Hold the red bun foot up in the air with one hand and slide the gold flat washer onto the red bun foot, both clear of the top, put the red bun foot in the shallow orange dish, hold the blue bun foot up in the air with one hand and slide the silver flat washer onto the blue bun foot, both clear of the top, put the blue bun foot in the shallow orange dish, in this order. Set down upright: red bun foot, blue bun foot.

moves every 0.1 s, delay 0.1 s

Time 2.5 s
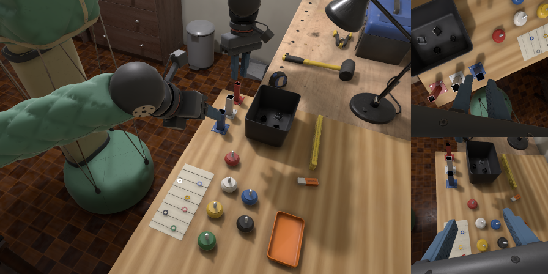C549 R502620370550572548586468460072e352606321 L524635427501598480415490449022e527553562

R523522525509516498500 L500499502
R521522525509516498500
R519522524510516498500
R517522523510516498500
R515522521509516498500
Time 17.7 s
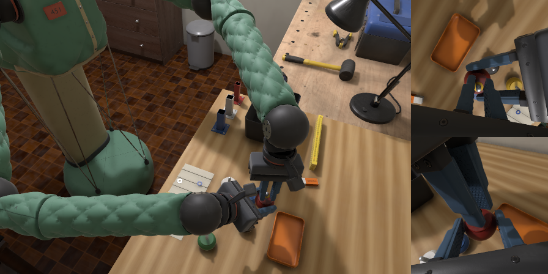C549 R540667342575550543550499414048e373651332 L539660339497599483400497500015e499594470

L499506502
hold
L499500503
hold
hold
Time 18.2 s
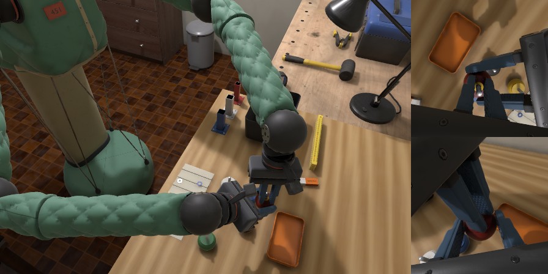C549 R540667342575550543550499414048e373651332 L539663339497599483400497500015e500595470

L499498502500500500510
L499498502500500500506
hold
hold
hold
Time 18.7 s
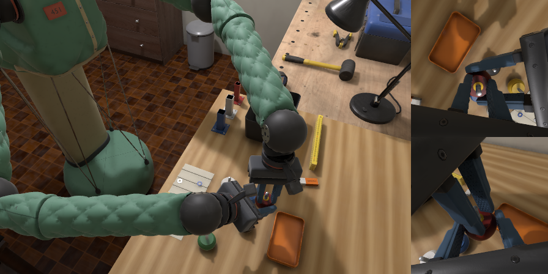C549 R540667342575550543550499414048e373651332 L539663339497599483400497500021e500595470

hold
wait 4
L500490502
R500498500e508503505 L500482503e487498484
R502501497e512504506 L500478503499501500500
R505506493500501500500 L500480503498502501500
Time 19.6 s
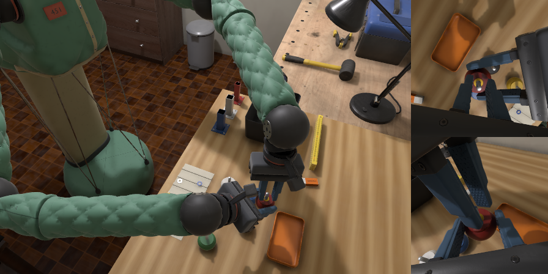C549 R541667341575550543550499414048e374651332 L539657340497598483400497500021e500591471

R510512486500502500500 L504487504497505502500
R514517480499503500500 L507493504494509503500
R518523474499503500500 L510498507492512504500
R519524473499503500500 L511501509490513505500
R517522474499504500500 L510502511490514505500
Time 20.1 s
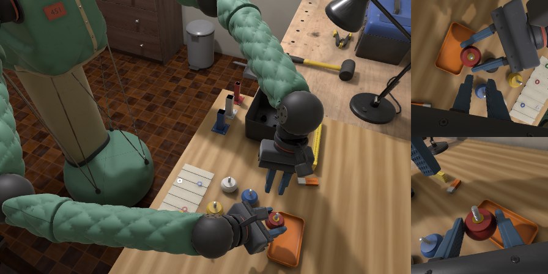C549 R549678330577550540547499412048e383654337 L544654341487595473402492518021e504594476

R515519476 L509504513490515506500
R511512484499502500500 L505505513490514506500
R507507490500502500500 L503508515489514505500e499524500
R502502496e518501511 L499509515489514505500e497523499
R499499499 L497511516490514506540
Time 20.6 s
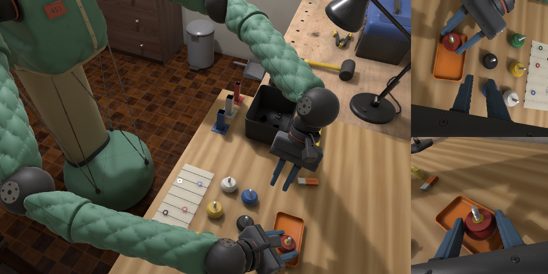C549 R555685321578550537544499410048e390653342 L547659348469587461412489546021e510604486

R499500501 L493515515490515506540
L490513514490515505540
L486517514490514505540
R499498502 L484518514490514506519
L484520513490514506500
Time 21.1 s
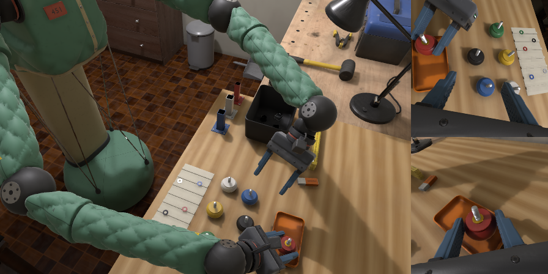C549 R555686321578550537543499410048e391654341 L541668355450575457429492570071e512619494

L483520511490514505500
L485521509491514505500e483520479
L488519506491513505500
L492514504493510504500
L495509504496506502500
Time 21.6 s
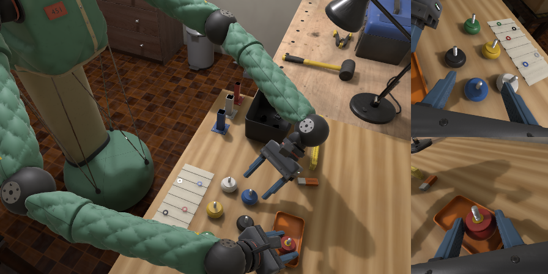C549 R555686321578550537543499410048e391654341 L535680358434563460448499585071e508629492

L497503503498503501500
hold
L499498502
hold
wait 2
R500497501 L500498502
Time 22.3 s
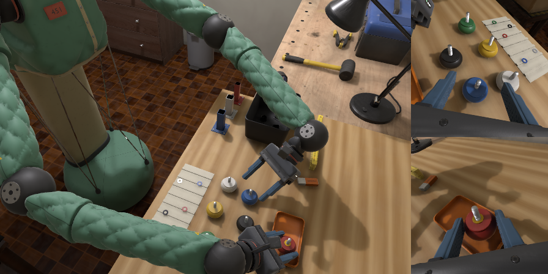C549 R555686321578550537543499410048e391654341 L534681358432562461450500587071e507631490

R500496501
hold
L499497502
hold
hold
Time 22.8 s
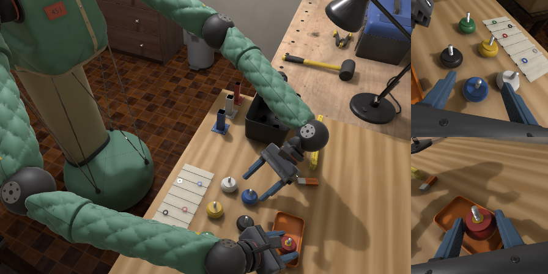C549 R555685321578550537543499410048e391654341 L534681358432562461450500587071e507630490

R499504501500500499500
R499510501
R499511501
R500507501499501499500
R499503502 L499498502
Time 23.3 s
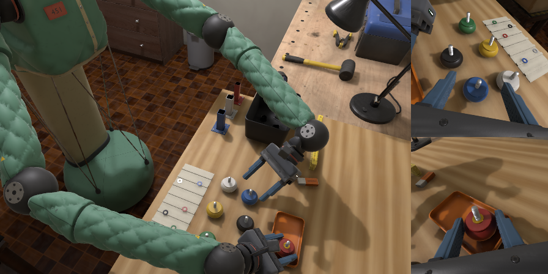C549 R555690321579549537543498410048e391656343 L534681358432562461450500587071e507630490

R499500502
hold
hold
R499499501500500501510
R499499501500500501508
hold
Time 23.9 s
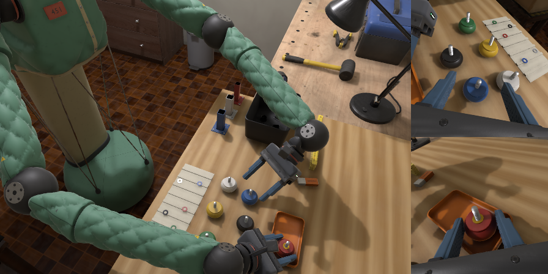C549 R555690321579549537543499410049e391657343 L534681358432562461450500587071e507630490

hold
hold
hold
hold
R500490501
R499480501
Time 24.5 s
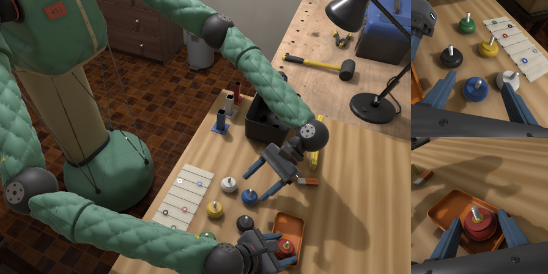C549 R555691321579550537543499410056e391656343 L534681358432562461450500587071e507630490

R497467502499499500500
R493458502498498501492
R485455504497495503500
R475458507495492505500 L499498502
R465467512493491507492
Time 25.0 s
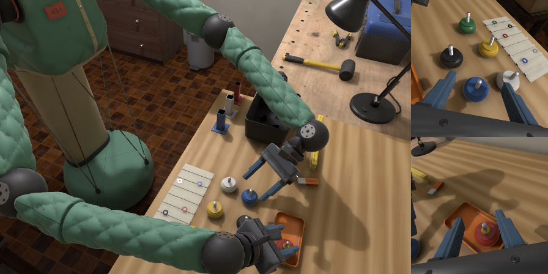C549 R550672322575553539547497412048e385647335 L534681358432562461450500587071e507630490

R456475516492489508500
R452487520492489508492
R451495524493489508500
R452504528494489508492
R455508529494490508500
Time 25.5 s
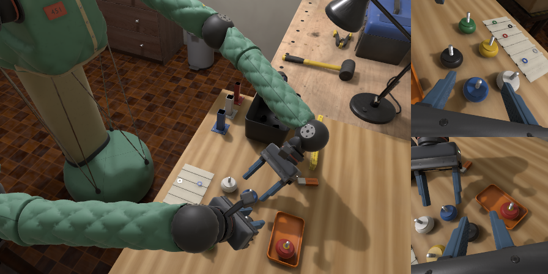C549 R526664331560568542563492423024e367640325 L534681358432562461450500587071e507630490

R456513532493490508497
R458516534494491507500
R459519537494491507500
R462520537494490507500
R466520537494490507500
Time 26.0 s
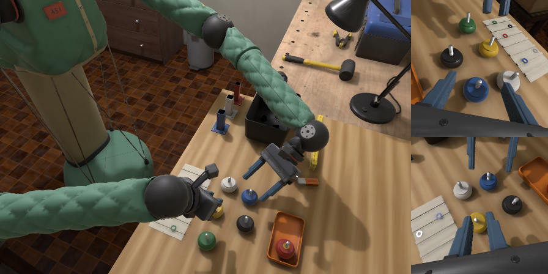C549 R504673348543580542576492436021e352639322 L534681358432562461450500587071e507630490

R467523539494490507500
R468523540493490508500
R470524540493490508500
R475520535493489508500
R479517529493489508500
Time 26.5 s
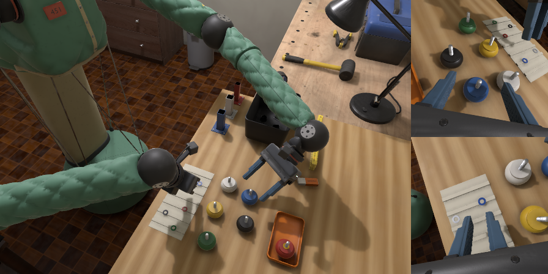C549 R487686368525589537587496451021e349640322 L534681358432562461450500587071e507630490

R485512520494492507500
R491506510496495504500
R496501504498497502500
R499499502499499501500
hold
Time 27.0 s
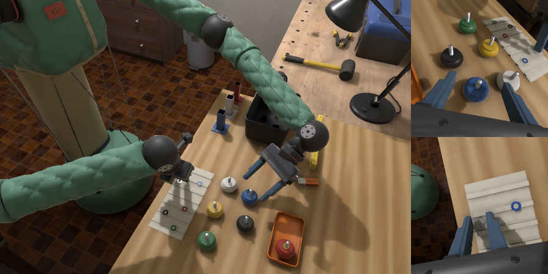C549 R481691374514594532592500462021e352640322 L534681358432562461450500587071e507630490

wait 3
R499499502
hold
R500499502
hold
hold
R499501501 L498504502
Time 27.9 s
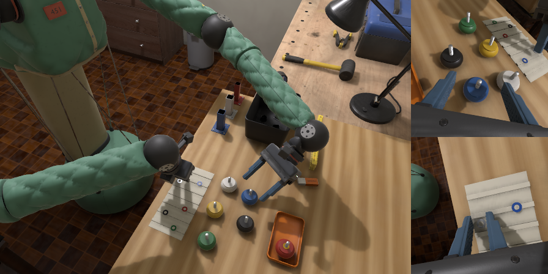C549 R481691375513594532592500461021e352641322 L534681358432562461450500587071e507630490

R499504501 L496510501
R500506501500499500500 L495515500
R500505501 L495516500
R500502502 L494515500
R500500502 L494512501
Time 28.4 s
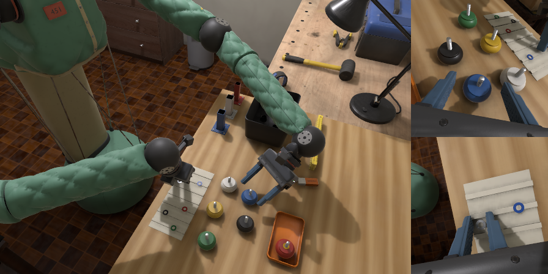C549 R481694375513594532593500462021e352642323 L533688358432562461450500587071e504635487

L497505501
L499500502
hold
L499498503500500500492
hold
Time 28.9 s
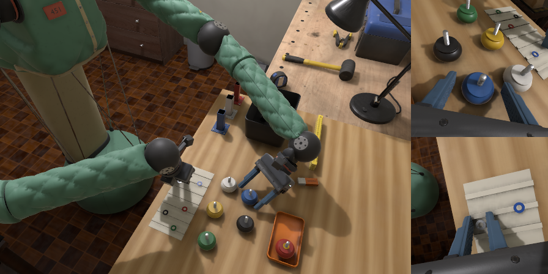C549 R481694375513594532593500462021e352642323 L532691357432562461450500587071e504636487

L499498502
L499498502500500500492
hold
L499497502500500500492
hold
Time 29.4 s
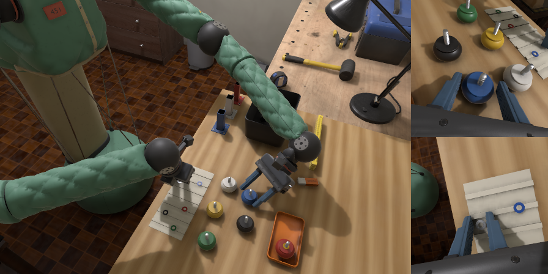C549 R481694375513594532593500462021e352642323 L532691357432562461450500587049e503636487

L499498502500500500492
hold
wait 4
R500499502500500500497
hold
hold
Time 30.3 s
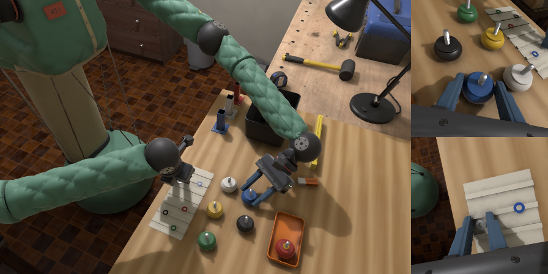C549 R481694375513594532593500462021e353642323 L532691357432562461450500587048e503635486

hold
R500499502500500500497
hold
R500499501500500500497
hold
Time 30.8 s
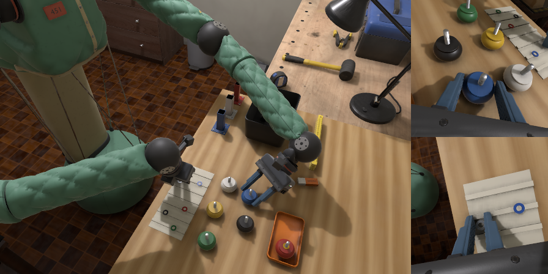C549 R481694375513594532593500462015e353642323 L532691357432562461450500587048e503635486

hold
R499499501500500500496
R499499501500500500509
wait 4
R500492501500500500492
R501485501 L499496502
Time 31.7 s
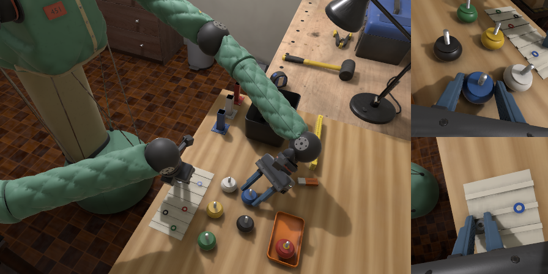C549 R481693375513594532593500462015e352641323 L532691357432562461450500587048e503635486

R507478498499502499500 L499491502
R515474494499503498500 L498485502499499499500
R525468489499503498500 L497482501499495499500e503495501
R531465485498503498500 L495482499500491500500e505497508
R535464483498504498500 L491479498500487500500e509501517
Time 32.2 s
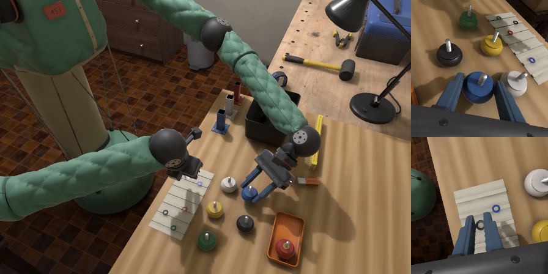C549 R491679370517594530591497458014e360637322 L531685357435562456444500583048e508634494

R536465482498504498500 L484477496499484500500e511503524
R536464482499503498500 L480473495499482500500e511501526
R535464482499503498500 L477470495499482500500e511495521
R533467483498503498500 L477472496499483500500
R530470485498503498500 L479475496499484501500
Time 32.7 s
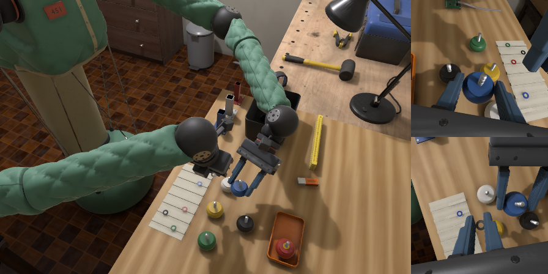C549 R511661359521594527588494453014e376629325 L521672353453562438421501561048e516631512

R523476490499503498500 L484480497499488501500
R515483493 L491486499500492500500
R507491497499501499500 L495492500500496500500
hold
L499498502
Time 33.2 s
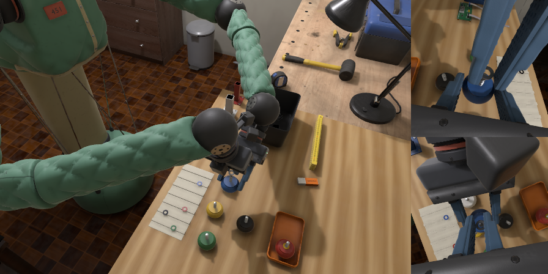C549 R518654356524594525586491450014e382626326 L516666352461562431413501550048e519627516

hold
hold
R500498502
hold
hold
L499498502
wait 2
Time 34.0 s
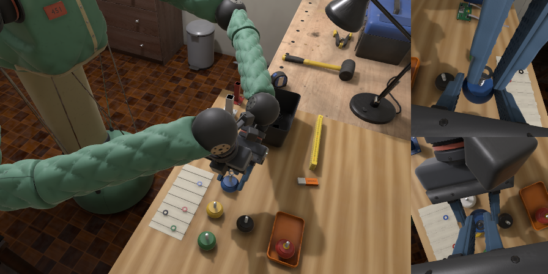C549 R518654356524594525586491450014e382626326 L516666352461562432413501550048e519627516

hold
R499501501500500503500
R498504501501500505500
R499504501
R500502501 L499498501
R499501502
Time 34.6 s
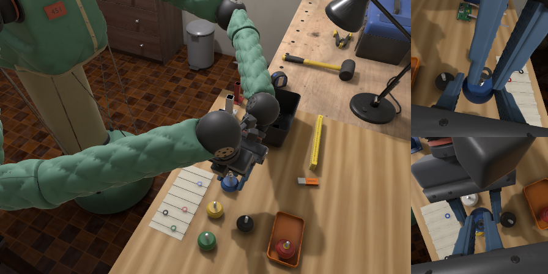C549 R518656355520595526587496450014e383626327 L516666352461562432413501550048e519627516

R499500502
R499500502
R500500502
R500500501
R500499501
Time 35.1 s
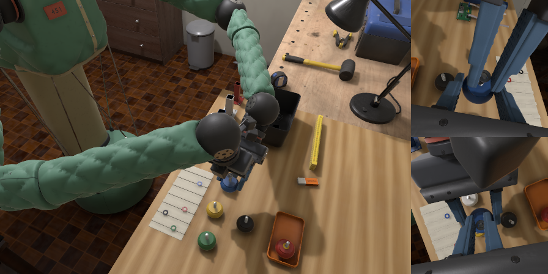C549 R518657356520595526587495450014e383626327 L516666352461562432413501550048e519627516

hold
hold
R499501502
R499504502
R500507501
R500507501
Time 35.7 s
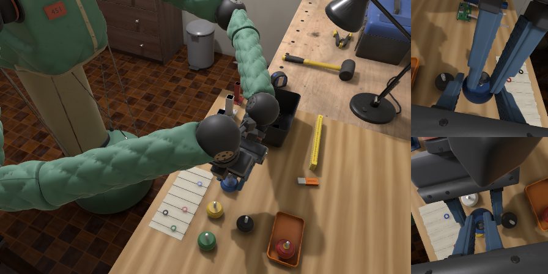C549 R518659356520595526587495450014e383627327 L516666352461562432413501550048e519627516

R500507502
R499505502
R499502501
hold
hold
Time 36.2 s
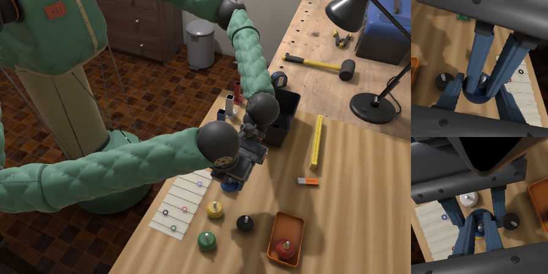C549 R518662356520595526587495450014e382629327 L516666352461562432413501550048e519627516

R500498502500500501510
R500498502500500501507
hold
hold
R499498501
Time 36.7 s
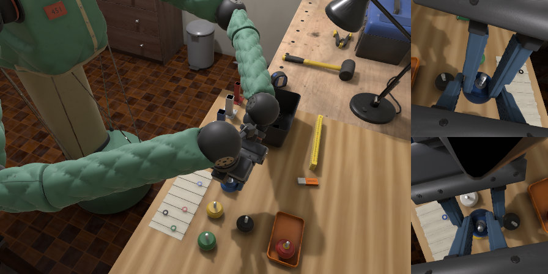C549 R518662356519595526587496450021e383628327 L516666352461562432413501550048e519627516

hold
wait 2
R500491502
R500482502 L500498501
R498475501 L503499500500497500500
R495474500 L507501498500494500500
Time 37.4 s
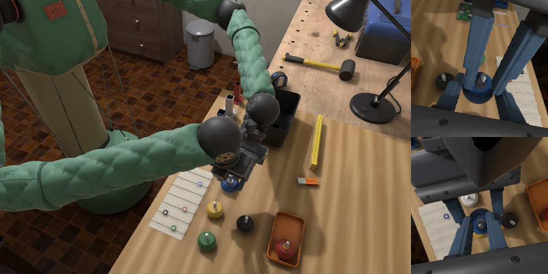C549 R518656356519595526587496450021e383626327 L517667352462562431413501549048e519627516

R487477498 L514504494500490500500e497500490
R479483497500500500538e489494494 L520506491500487500500e496499488
R478488495 L523508489500485499500e496497487
R483491497 L524510489500483499500e496496485
R490496499 L527511489500482500500e495496484
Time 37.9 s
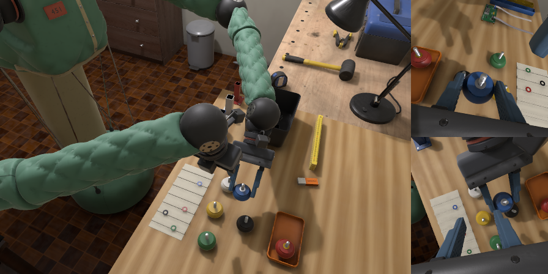C549 R509648353519595526587496450060e375622323 L528671346480562424403501526048e519623514

R497498501 L527509490500482500500
L528510490500482499500
L527510490500482499500
L526509490500482500500
L525509490501482500500e489494471
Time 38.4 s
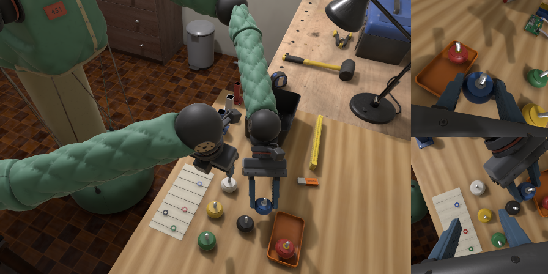C549 R509648353519595526587496450059e375622323 L543678340505562422400500494048e518617506

L525509491501482499500e488495469
L525509491501482499500e485502469
L524509492500483500500e484509469
L521507494500485500500
L515506496500488500500
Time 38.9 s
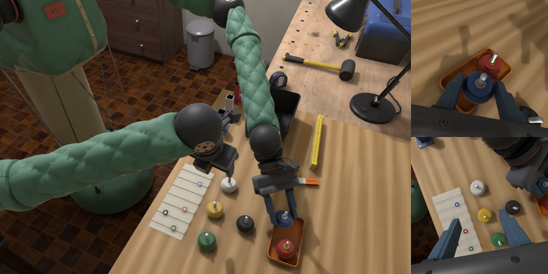C549 R509648353519595526587496450059e375622323 L556684335528563428407500464048e513615495

L510503498500491499500
L504501501
hold
hold
hold
hold
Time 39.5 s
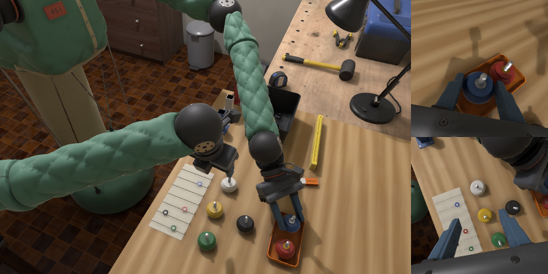C549 R508648353519595526587496450059e375622323 L559685334534563430410501457048e512616493

L498505501
L498511501
L498512502
L499508503
L499503503499500501500
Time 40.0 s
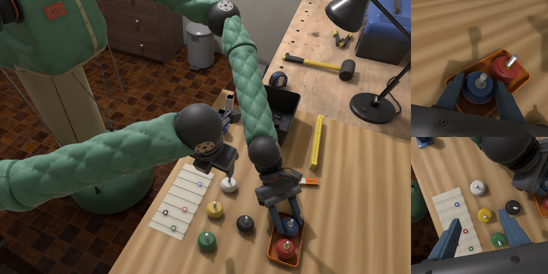C549 R509648353519595526587496450059e375622323 L559690333534563430410501457048e511620492

hold
hold
hold
L498500502501500500510
L498500502500500500508
hold
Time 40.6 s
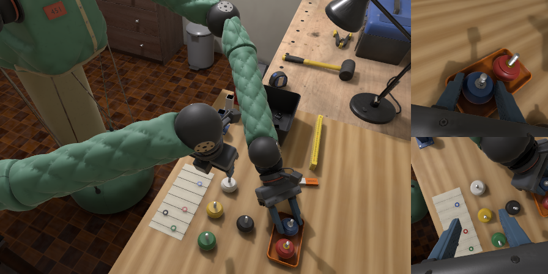C549 R508648353519595526587496450059e375622323 L559690334534563430410501457048e511620492

hold
hold
hold
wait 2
L498498502
hold
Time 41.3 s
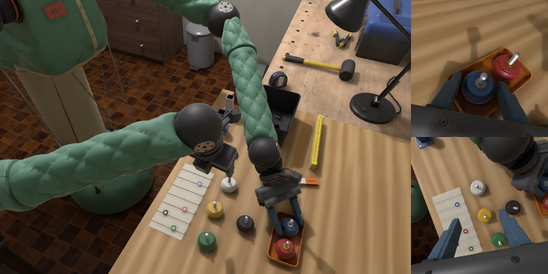C549 R509648353519595526587496450059e375622323 L559691333534562429410500457056e511620492

hold
L498490502e495498488
L498480503
L498466505
L497458507501500500524
L496453508e503478502
